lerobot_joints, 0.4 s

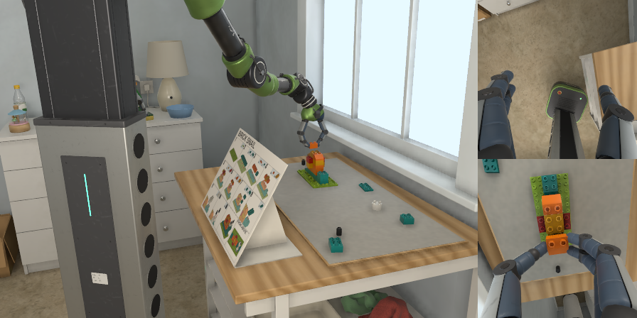R joints 19 35 47 -36 -64 -126, 619 -482 138, -17 -2 -99, -41 91 5, 26, tips 0 -21 144, 12 21 146, -12 22 146. L joints 8 -2 122 37 -104 103, 476 221 281, 19 10 -98, 19 -98 -6, 126, tips 0 75 145, 12 -74 147, -12 -74 147. Torso joints 757. Base. Camera -1126 -646 634, 92 24 -30, 24 -97 -4
{"right_j1.pos": 19.4, "right_j2.pos": 34.7, "right_j3.pos": 46.7, "right_j4.pos": -35.6, "right_j5.pos": -63.7, "right_j6.pos": -126.2, "right_grip.pos": 20, "right_thumb_x.pos": 0.0, "right_thumb_y.pos": -21.2, "right_thumb_z.pos": 143.9, "right_index_x.pos": 11.5, "right_index_y.pos": 21.3, "right_index_z.pos": 146.2, "right_middle_x.pos": -11.5, "right_middle_y.pos": 21.6, "right_middle_z.pos": 146.1, "left_j1.pos": 8.2, "left_j2.pos": -1.8, "left_j3.pos": 122.3, "left_j4.pos": 37.3, "left_j5.pos": -103.9, "left_j6.pos": 102.9, "left_grip.pos": 100, "left_thumb_x.pos": 0.0, "left_thumb_y.pos": 75.1, "left_thumb_z.pos": 145.4, "left_index_x.pos": 11.5, "left_index_y.pos": -74.1, "left_index_z.pos": 146.5, "left_middle_x.pos": -11.5, "left_middle_y.pos": -74.1, "left_middle_z.pos": 146.5, "t1.pos": 757.1, "forward.pos": 0.0, "left.pos": 0.0, "turn_left.pos": 0.0}

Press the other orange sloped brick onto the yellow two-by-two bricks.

{"right_j1.pos": 19.5, "right_j2.pos": 35.1, "right_j3.pos": 45.2, "right_j4.pos": -35.8, "right_j5.pos": -62.5, "right_j6.pos": -125.4, "right_grip.pos": 8, "right_thumb_x.pos": 0.0, "right_thumb_y.pos": -1.1, "right_thumb_z.pos": 135.9, "right_index_x.pos": 11.5, "right_index_y.pos": 1.7, "right_index_z.pos": 139.2, "right_middle_x.pos": -11.5, "right_middle_y.pos": 3.7, "right_middle_z.pos": 139.2, "left_j1.pos": 8.2, "left_j2.pos": -1.8, "left_j3.pos": 122.3, "left_j4.pos": 37.3, "left_j5.pos": -103.9, "left_j6.pos": 102.9, "left_grip.pos": 100, "left_thumb_x.pos": 0.0, "left_thumb_y.pos": 75.2, "left_thumb_z.pos": 145.4, "left_index_x.pos": 11.5, "left_index_y.pos": -74.1, "left_index_z.pos": 146.5, "left_middle_x.pos": -11.5, "left_middle_y.pos": -74.1, "left_middle_z.pos": 146.5, "t1.pos": 757.1, "forward.pos": -0.1, "left.pos": -0.1, "turn_left.pos": 0.0}
